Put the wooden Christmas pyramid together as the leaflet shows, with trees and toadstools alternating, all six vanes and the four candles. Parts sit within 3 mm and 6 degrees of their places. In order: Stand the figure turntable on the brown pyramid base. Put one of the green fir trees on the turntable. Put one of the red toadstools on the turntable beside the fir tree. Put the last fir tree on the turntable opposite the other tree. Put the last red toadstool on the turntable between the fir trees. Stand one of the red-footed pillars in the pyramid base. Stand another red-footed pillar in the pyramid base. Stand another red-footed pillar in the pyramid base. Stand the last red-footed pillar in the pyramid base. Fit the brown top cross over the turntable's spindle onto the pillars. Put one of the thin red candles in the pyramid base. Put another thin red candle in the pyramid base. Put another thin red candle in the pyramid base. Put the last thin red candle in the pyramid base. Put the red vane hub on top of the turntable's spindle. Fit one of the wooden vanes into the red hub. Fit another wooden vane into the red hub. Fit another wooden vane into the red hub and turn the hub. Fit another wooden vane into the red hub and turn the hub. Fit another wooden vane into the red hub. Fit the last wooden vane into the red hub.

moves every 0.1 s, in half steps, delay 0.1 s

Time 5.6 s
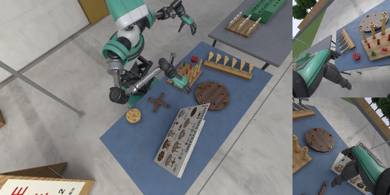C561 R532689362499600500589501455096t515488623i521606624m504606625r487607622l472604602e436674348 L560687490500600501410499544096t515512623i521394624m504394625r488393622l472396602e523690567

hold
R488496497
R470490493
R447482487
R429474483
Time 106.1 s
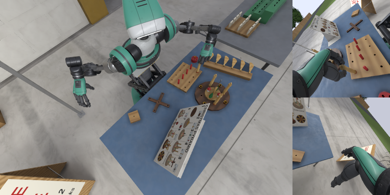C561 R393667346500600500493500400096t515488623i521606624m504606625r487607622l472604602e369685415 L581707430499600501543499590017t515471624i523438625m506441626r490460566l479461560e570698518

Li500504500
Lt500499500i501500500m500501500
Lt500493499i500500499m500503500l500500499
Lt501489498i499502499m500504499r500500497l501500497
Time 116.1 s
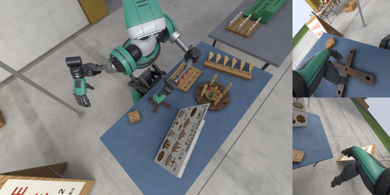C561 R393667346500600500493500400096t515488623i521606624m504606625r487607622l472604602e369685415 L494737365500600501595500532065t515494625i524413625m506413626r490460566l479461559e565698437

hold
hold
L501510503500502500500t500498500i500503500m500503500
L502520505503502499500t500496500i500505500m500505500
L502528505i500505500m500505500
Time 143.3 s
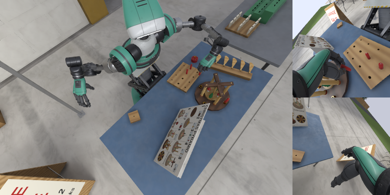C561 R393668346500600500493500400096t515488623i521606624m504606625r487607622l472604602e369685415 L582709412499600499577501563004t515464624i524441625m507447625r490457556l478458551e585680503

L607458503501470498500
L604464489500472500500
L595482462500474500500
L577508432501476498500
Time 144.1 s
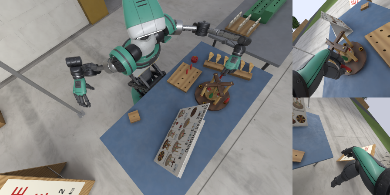C561 R393668346500600500493500400096t515488623i521606624m504606625r487607622l472604602e369685415 L615709396498600500552501586004t515464624i524442625m507447625r490457556l478458551e588680485

L507552475499498497500
L501532489
L500514496
L499506497
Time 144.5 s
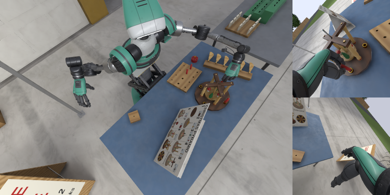C561 R393667346500600500493500400096t515488623i521606624m504606625r487607622l472604602e369685415 L616718391499600500550501586004t515464624i524442625m507447625r490457556l478458551e587683478

hold
hold
hold
Lt502490497i498509497m500501500
hold
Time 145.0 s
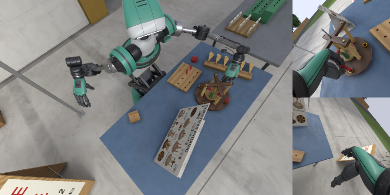C561 R393667346500600500493500400096t515488623i521606624m504606625r487607622l472604602e369685415 L616719390499600500550501586004t515464624i524442625m507447625r490457556l478458551e587683478

hold
L502500501
L504504500501500503500
L505508498
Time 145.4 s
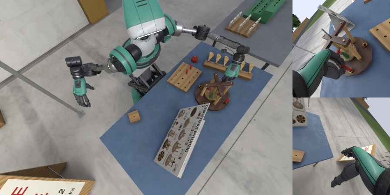C561 R393668346500600500493500400096t515488623i521606624m504606625r487607622l472604602e369685415 L617719391499600500550501586004t515463624i524442625m507447625r490457556l478458551e587683478

L503510497501500503500
L501508498
L498510499
L497510501
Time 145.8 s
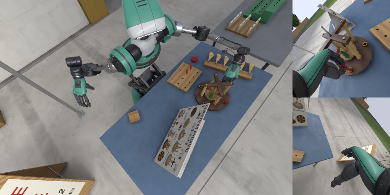C561 R393668346500600500493500400096t515488623i521606624m504606625r487607622l472604602e369685415 L617721390497600501550501586004t515463624i524442625m507447625r490457556l478458551e587684477

L499512502
L502512501
L500512500
L498510499
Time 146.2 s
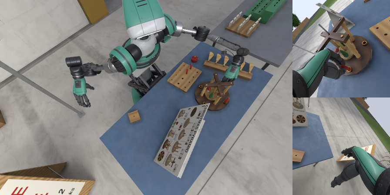C561 R393668346500600500493500400096t515488623i521606624m504606625r487607622l472604602e369685415 L617723390497600500550501586004t515463624i524442625m507447625r490457556l478458551e587685477

L500508500
hold
L500502500
hold
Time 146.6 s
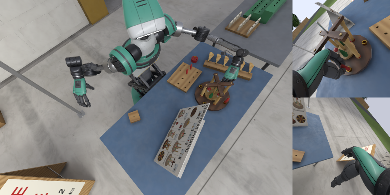C561 R393668346500600500493500400096t515488623i521606624m504606625r487607622l472604602e369685415 L617725390497600500550501586004t515463624i524442625m507447625r490457556l478458551e587685477

hold
L500500500500502500500t503491497
Lt501496499i499504499m500501500
L500500500500502500500t499500500i500499500m500499500
Lt500501500i500499500
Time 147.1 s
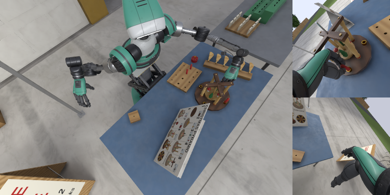C561 R393668346500600500493500400096t515488623i521606624m504606625r487607622l472604602e369685415 L617725390497600500551501586004t516464624i524441625m507447625r490457556l478458551e587685477

Lt500502500i500498500m500498500
Lt500502500i500498500m500497500
Lt500504500i500497500m500495500
L500500500t500505500i500495500m500490500r500502503l501502502
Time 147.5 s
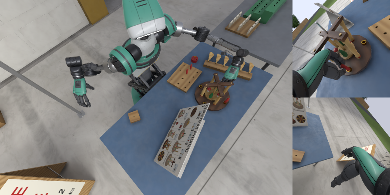C561 R393668346500600500493500400096t515488623i521606624m504606625r487607622l472604602e369685415 L617725390497600501552501586010t515466624i525438626m507444625r490457556l478458551e587685477

Li499497500r500501503l501503503
Lr500502506l500502505
L500488500t500504500i499497499m500496500r500501504
L500466500m500496500r500500502l500500503
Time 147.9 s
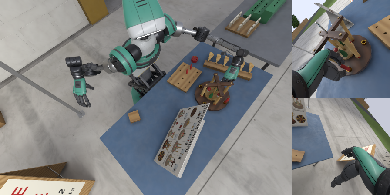C561 R393668346500600500493500400096t515488623i521606624m504606625r487607622l472604602e369685415 L617725390497600501552501586020t515471624i524435626m507435625r490459560l479461555e587685477

L500446509500502500500i500497500r500500502
L500438524500506500500r500500502l501500502
L499438550500512500500t500501500r500500502
L497442578500520500500r500500502l500500502e506476553
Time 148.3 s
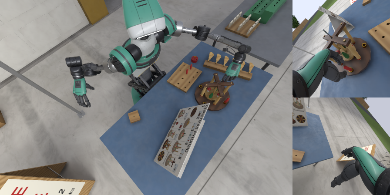C561 R393668346500600500493500400096t515488623i521606624m504606625r487607622l472604602e369685415 L617716392497600500553501585027t515474624i524431625m507432625r490459563l478461558e588682478

L479450594500526500500l500500501e502478572
L452462595500528500500
L426474585502528501500r500501501
L407486572502530501500
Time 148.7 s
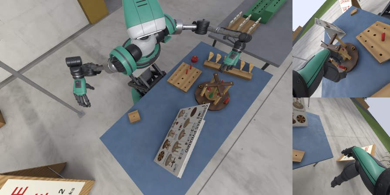C561 R393667346500600500493500400096t515488623i521606624m504606625r487607622l472604602e369685415 L613706409499600500565501576028t515474624i524431625m507432625r490459565l478461559e588679491

L396496558502532501500
L391506547502532501500
L388514539502532501500
L386520533499530502500
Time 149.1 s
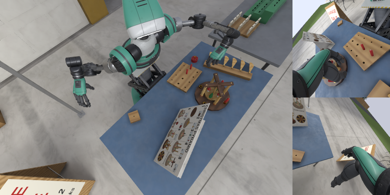C561 R393668346500600500493500400096t515488623i521606624m504606625r487607622l472604602e369685415 L591705422500600501581499558028t515475624i524431625m507432625r490460566l478461559e584676508

L385528526499530502500e487484538
L386536522501528503500
L399544518501524503500
L419552513499520502500
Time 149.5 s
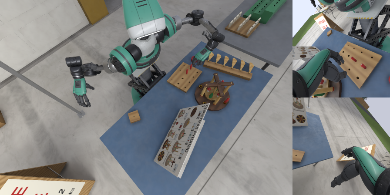C561 R393668346500600500493500400096t515488623i521606624m504606625r487607622l472604602e369686415 L571710426501600501590499543028t515475624i524431625m507432625r490460566l478461559e582674514

L446546508499514502500
L472528505499508502500
L488512501
hold
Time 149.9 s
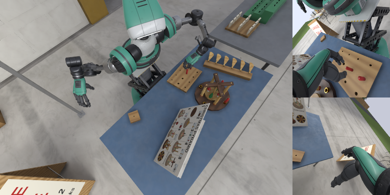C561 R393667346500600500493500400096t515488623i521606624m504606625r487607622l472604602e369685415 L559718428500600501594500533028t515475624i524431625m507432625r490460566l478461559e581676515

hold
hold
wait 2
L500512500t500496500i500505500m500504500
L500526500500502500500
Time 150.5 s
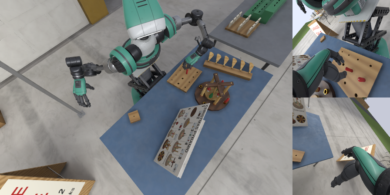C561 R393667346500600500493500400096t515488623i521606624m504606625r487607622l472604602e369685415 L559719428500600501594500533028t515475624i524431625m507432625r490460566l478461559e581676515

L500534500t500496500i500505500m500504500
L501534498t500497500i500505500m500505500
L500534500t500497500i500505500
L500530500t500497500i500505500m500505500
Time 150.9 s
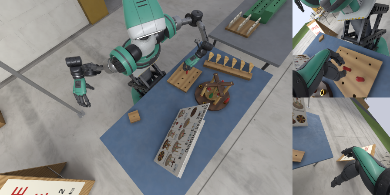C561 R393667346500600500493500400096t515488623i521606624m504606625r487607622l472604602e369685415 L559724428500600501595500532018t515470624i524438625m507437625r490460566l478461559e580677515

L500518500t500497500i500505500m500505500
L500508500t500497500i500505500m500505500
Lt500496500i500506500m500505500
Lt500499500i500501500m500501500
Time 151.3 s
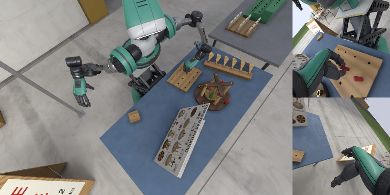C561 R393667346500600500493500400096t515488623i521606624m504606625r487607622l472604602e369685415 L559729428500600501595500532008t515467624i524444626m507443625r490460566l478461559e580678515

Lt500495499i499502499m499501499r500500499
L500500500t501490497i499503498m499503498r500500497l501500498
Lt501488496i499505497m499505497
Lt501490497i499505498r500500497l501499497
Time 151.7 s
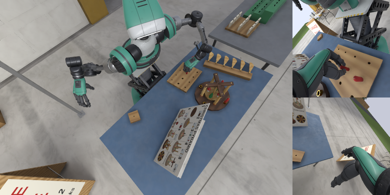C561 R393668346500600500493500400096t515488623i521606624m504606625r487607622l472604602e369685415 L559729428500600501595500532007t515466624i524445626m506443625r490460565l479461559e580678515

Lt501490497i498507498m500506498r500500497
Lr500500497l501500498
Lt500490497r500500497l500500498
L500492500
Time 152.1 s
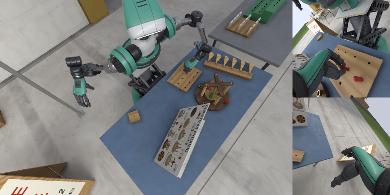C561 R393667346500600500493500400096t515488623i521606624m504606625r487607622l472604602e369685415 L559729428500600501595500532005t516465624i523445626m506444625r490460561l479461555e580678515

L500480500i499506498r500499497l500500498
L500468496
L498462490501496498500m500506497l500499498
L495458469500486500500r499499498
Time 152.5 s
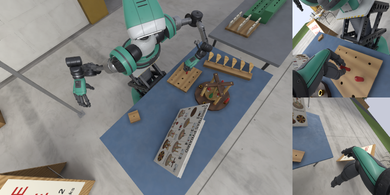C561 R393667346500600500493500400096t515488623i521606624m504606625r487607622l472604602e369685415 L559724428500600501595500532005t515465624i524446626m506444625r490459558l479460553e581678514

L490452440500474500500
L488450415500466500500
L487450404500460500500r500498499l500499499
L486452401500454500500
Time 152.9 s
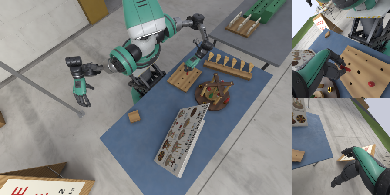C561 R393667346500600500493500400096t515488623i521606624m504606625r487607622l472604602e369685415 L557716418500600501589499546005t515465624i524446626m506444625r490459556l478459552e583681507

L487456399500452500500e516506422
L491460399498450499500e513500418
L498464398498450499500e510498416
L506470395498450499500e506500415
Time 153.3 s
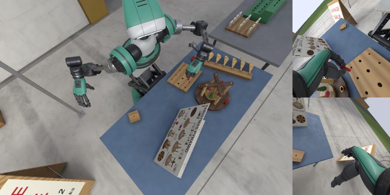C561 R393667346500600500493500400096t515488623i521606624m504606625r487607622l472604602e369685415 L555707395500600502566499575005t515465624i524446626m506444625r490457556l478458551e587684486

L516474393498452499500e503494413
L524484395498456499500e496492417
L534494397498458499500e492492422
L547504403499466497500e489492429
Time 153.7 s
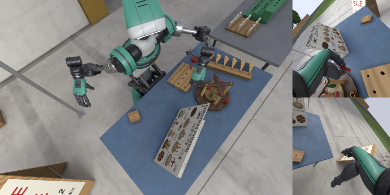C561 R393667346500600500493500400096t515488623i521606624m504606625r487607622l472604602e369685415 L558702374499600502539499592005t515465624i524446626m506444625r490457556l478458551e587682469

L559520410499480497500e487498437
L569536426499490497500e487504452
L577554447e488512473
L569562470
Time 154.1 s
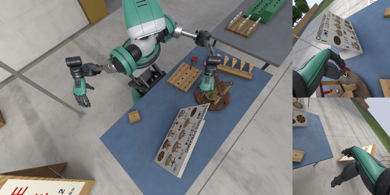C561 R393668346500600500493500400096t515488623i521606624m504606625r487607622l472604602e369686415 L568705359499600502527498596005t515465624i524446626m506444625r490457556l478458551e585682459

L549562485
L525550494
L512530499
L504514500498500499500
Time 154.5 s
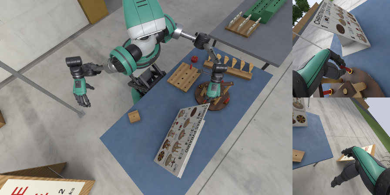C561 R393667346500600500493500400096t515488623i521606624m504606625r487607622l472604602e369685415 L578717354500600502527498596005t515465624i524446626m506444625r490457556l478458551e583685457

hold
hold
hold
hold
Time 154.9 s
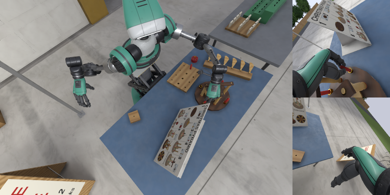C561 R393668346500600500493500400096t515488623i521606624m504606625r487607622l472604602e369685415 L579719354500600501527499596005t515465624i524446626m506444625r490457556l478458551e583686458

hold
L502502501498500499500
L502504501496500498500
L502508501496500500500
L500508500
L500510500
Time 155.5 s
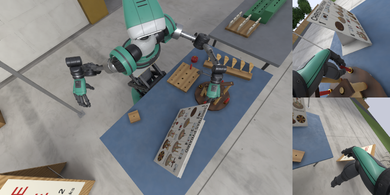C561 R393668346500600500493500400096t515488623i521606624m504606625r487607622l472604602e369685415 L579720354500600499527501596005t515465624i524446626m506444625r490457556l478458551e583687459

L500510500
L500512500
L500512500
L500510500
